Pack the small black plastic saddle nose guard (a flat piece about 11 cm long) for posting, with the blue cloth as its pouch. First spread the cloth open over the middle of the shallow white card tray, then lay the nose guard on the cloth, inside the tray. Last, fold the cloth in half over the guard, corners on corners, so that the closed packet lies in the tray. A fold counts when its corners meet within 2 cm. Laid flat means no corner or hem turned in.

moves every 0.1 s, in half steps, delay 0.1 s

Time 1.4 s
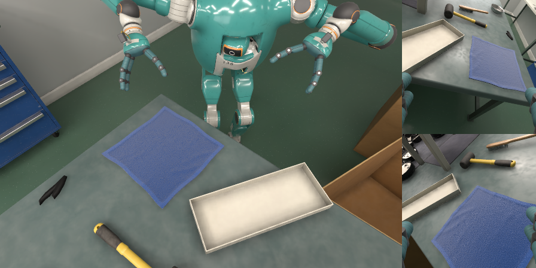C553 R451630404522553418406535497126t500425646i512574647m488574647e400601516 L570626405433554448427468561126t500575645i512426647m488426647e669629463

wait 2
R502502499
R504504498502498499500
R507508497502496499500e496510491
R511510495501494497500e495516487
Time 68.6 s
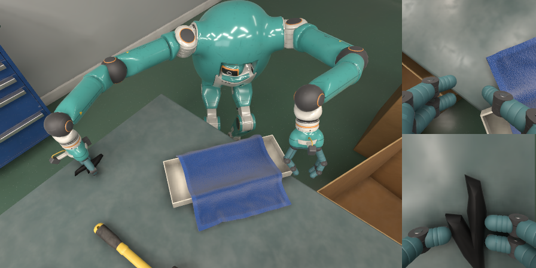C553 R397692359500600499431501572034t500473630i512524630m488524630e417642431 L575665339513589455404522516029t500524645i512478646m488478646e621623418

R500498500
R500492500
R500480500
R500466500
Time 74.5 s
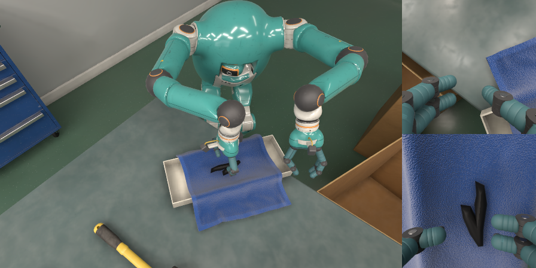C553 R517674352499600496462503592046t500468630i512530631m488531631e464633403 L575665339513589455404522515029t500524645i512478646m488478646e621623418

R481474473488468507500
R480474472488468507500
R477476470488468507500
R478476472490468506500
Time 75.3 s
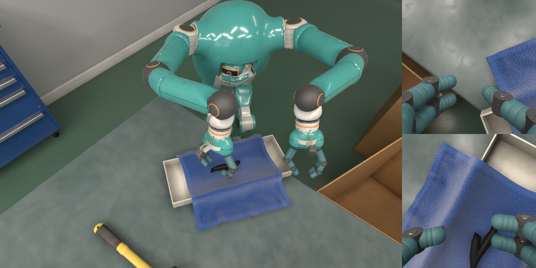C553 R508663339495597478423510563046t500468630i512530631m488531631e462627405 L575665339513589455404522516029t500524645i512478646m488478646e621623418

R494492490494490502500
hold
R500500500
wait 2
Rt500496505i500505505m500505505
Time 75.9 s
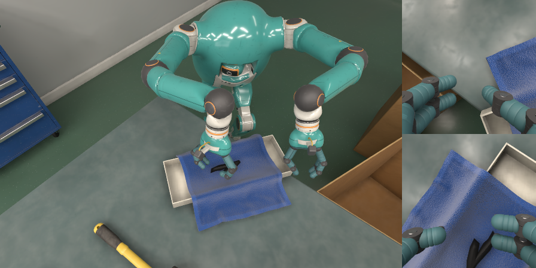C553 R506661337495597475419511558046t500468630i512530631m488531631e461626405 L575665339513589455404522516029t500524645i512478646m488478646e621623418

Rt500483514i500519513m500519513
Rt500468516i500534516m500534516
Rt500467512i500537511m500537511
Rt500476504
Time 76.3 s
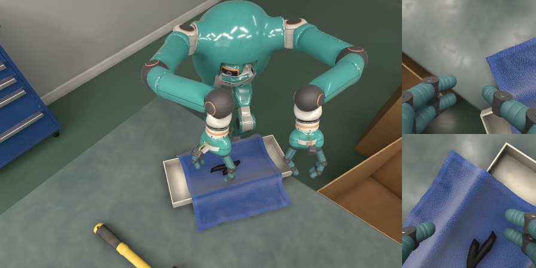C553 R506661337495597475419511558105t500440646i512562647m488562647e461626405 L575665339513589455404522516029t500524645i512478646m488478646e621623418

Rt500485499i500512499
Ri500503499
Rm500501500
R499500498t500504500i500496500m500496500 L498498496
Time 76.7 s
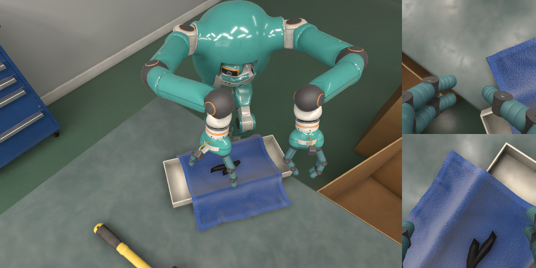C553 R506661337495597475419511558126t500425646i512574646m488574647e461626405 L575665339513589455404522516029t500524645i512478646m488478646e621623418

R499500492499492503500t500512500i500488500m500488500 L491494482499494503500t500495499i500503500m500503500
R496498484497484503500t500512500i500488500 L482488471497490503500t500498500i500502500m500502500
R494498479493478505500t500510499i500489499m500490499 L487490479499492503500t500494498i500504499m500504499
R494498474492476507500t500507499i500489499m500490499 L495496493t500501500i500500501m500500501
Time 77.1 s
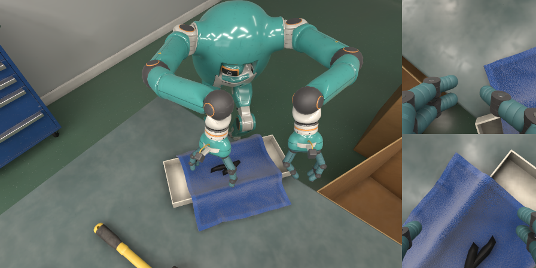C553 R506661334495596472413510549106t500438646i512561647m488561647e462626405 L572664335514588455403520510024t500521645i512480646m488480646e615623416

R495498472492474507500t500505500i500488500m500490500 Lm500499500
R495498472492470507500t500505500i500487500m500489500 L500500500
R492500471492470507500t500506500i500487500m500488500 L498500496t500501501
R492498471490472508500t500508500i500487500m500489500 L497498493498498501500i500500499
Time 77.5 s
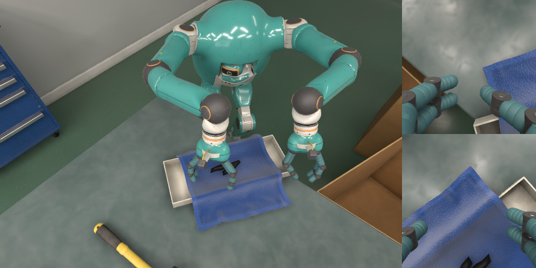C553 R504660328496594467405507531089t500443646i512548646m488551647e463626405 L572663335514588455403520510025t500522645i512479647m488479646e615623416

R492498471490472508500t500508500i500487500m500488500 L493494488498496501500
R492498469492470507500t500509500i500488500m500488500 L491492482498494501500
R492498469492470507500t500509500i500488500m500488500 L488492481499492503500
R492498471491470506500t500509500i500488500m500488500 L489492479497492503500
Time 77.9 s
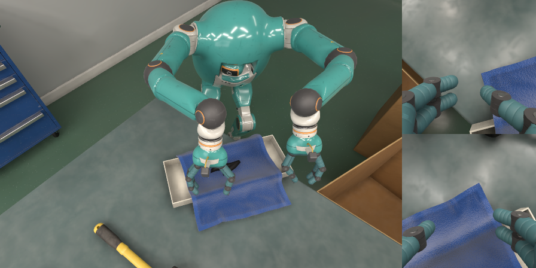C553 R503660321499592460400502506063t500454646i512532646m488535647e464626404 L570662331515588455402519506025t500522646i512479646m488479646e609623415

R492498471490470508500t500509500i500488500m500488500 L489492479497494503500
R492498471490472508500t500511500i500495500m500488500 L490492480499494503500
R494496470492472507500t500512500i500495500m500494500 L491494484498494501500
R494496470492470507500t500512500m500495500 L490494487498496501500
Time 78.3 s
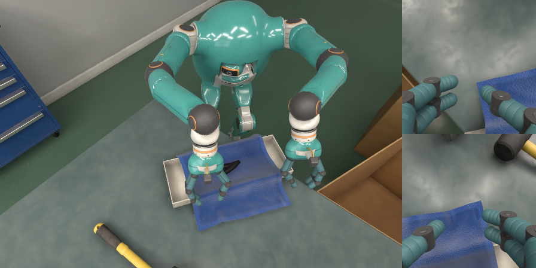C553 R501659314503589455401496484040t500466646i512523646m488523647e465627404 L568660327515588455402517501025t500522646i512479646m488479646e602623414

R494498470490470508500t500512500 L493494488498496501500
R492498469490472508500t500506498i500494499m500493498 L493496488498496501500
R492498469492472507500t500503500i500499500m500499500 L493496488499496503500
R493498473491472506500t500506499i500496499m500496499 L495496489499496503500
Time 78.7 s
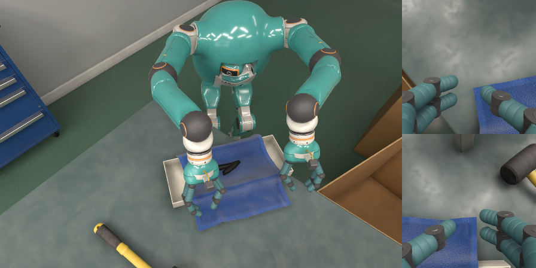C553 R500659308508587452407489465026t500476645i512519646m488519646e467627404 L567659325516587454401517498025t500522646i512479646m488479646e598622414

R493498477493476505500t500513496i500492497m500492497 L494496490498496501500
R495500483495482504500t500501500i500501500m500501500 L494496490
R500498489i500504501m500504501 L495498493500498500500
R500500496498498501500
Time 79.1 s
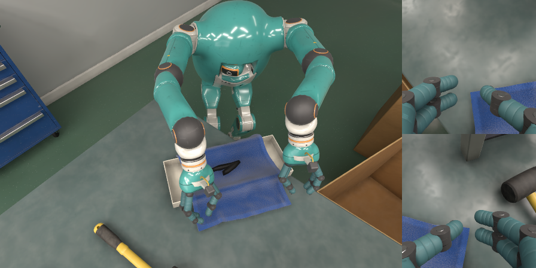C553 R499659303513586450414485452015t500483643i512515645m488515645e472627403 L566659322516587454401516495025t500522646i512479646m488479646e592623414

hold
Rt500499501
R500502500
R500514500e497510499 L502512499e506508498
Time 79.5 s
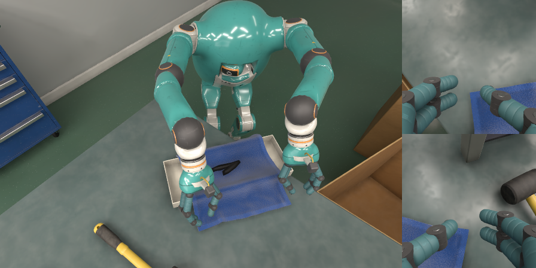C553 R499658303513585449414484451025t500478645i512520646m488520646e472627403 L565659322516587454401516495025t500522646i512479646m488479646e590623414

R500532500e490526496 L501532497e511526495
R499548498e484542493 L501548497e513540490
R499552498501500502500e482548492 L499552498e518544491
R500548500e480548493 L500548500e520542490
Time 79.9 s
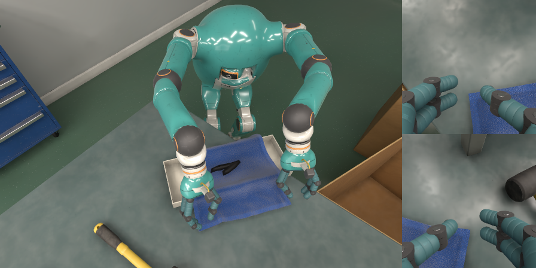C553 R499667303513586450414484451025t500478646i512520646m488520646e470633402 L565667322516587454401516495025t500522646i512479646m488479646e592628413

R501538502e480544493 L501540502e518540491
R499522503499500498500e481536495 L501524502e513530495
R499504503 L501504502e507512497
L499496503
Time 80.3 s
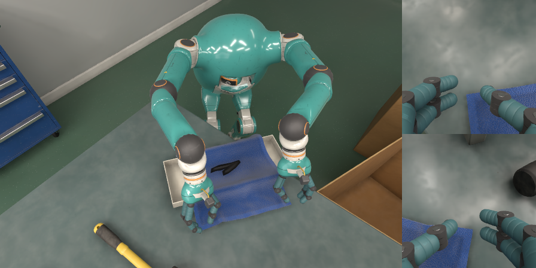C553 R499675303513586450414484451025t500478646i512520646m488520646e466642401 L566674322517587454401516495025t500522646i512479646m488479646e596636411

R503494501
hold
hold
R503510501500498500500 L497510499
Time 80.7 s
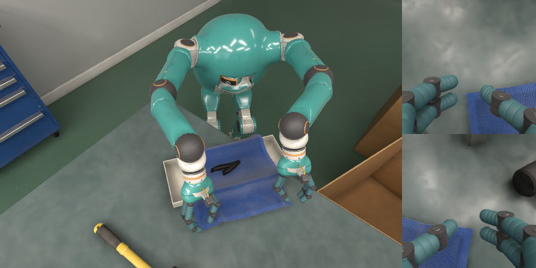C553 R499674303513585450414484451025t500478646i512520646m488520646e466642401 L566674322516587454401516495025t500522646i512479646m488479646e597636411

R503518503498496501500 L494518500
R505532502500496500500 L491530499
R506538504501496502500 L490538497
R509538505501494502500 L488540498
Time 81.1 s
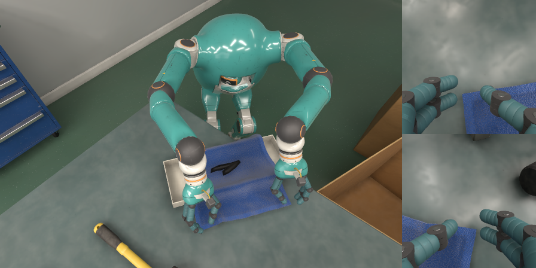C553 R500678304514585450415484449025t500478646i512520646m488520646e464644401 L564678322516587454401516495025t500522646i512479646m488479646e597638410

R509538505500494500500 L489538500
R509532505500494500500 L491532499
R506526504500496500500 L496522500
L498512501
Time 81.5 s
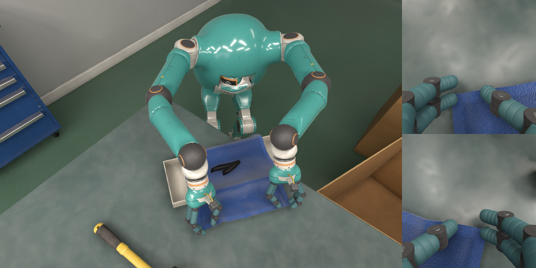C553 R502686305516585450418483445025t500478646i512520646m488520646e461648401 L562686322516587454401516495025t500522646i512479646m488479646e596642410

R500504500 L500504500
hold
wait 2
R499504498 L499504498
R501506497 L500506496
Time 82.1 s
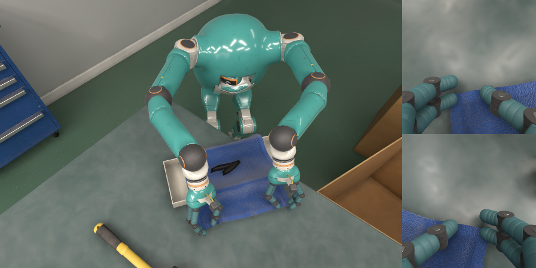C553 R502687305516585450418483445025t500478646i512520646m488520646e461649401 L562687322516587454401516495025t500522646i512479646m488479646e596643409

R501508497 L502508495
R500508496 L503510497
hold
L503508497500500500500m500501500
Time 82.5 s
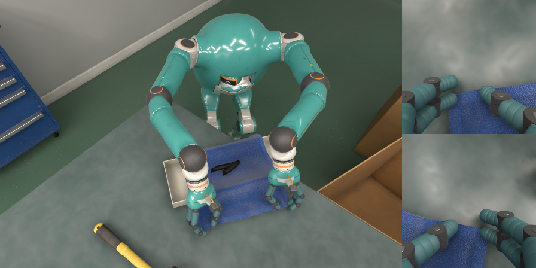C553 R502687305516585450418484445025t500479645i512520646m488520646e461650400 L562687322516587454401515495025t500521645i512479646m488479646e596643409

Lt500501500
hold
R501506497t500504500i500497500m500496500 L501508497t500497500i500503500m500504500
R504508498497500503500t500505500i500496500m500495500 L498508496500498496500i500504500
R506508500496500506500 L496510495501500493500t500496500m500504500
